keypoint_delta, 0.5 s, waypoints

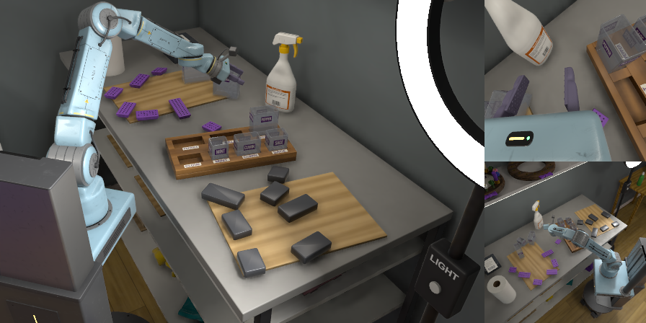R 17 764 1516, 86 50 7, 6 4 -100, 61. Base. Camera 936, 2 59 81, 100 -3 0

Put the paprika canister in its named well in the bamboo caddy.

R457501701486551433432544438 B500500500
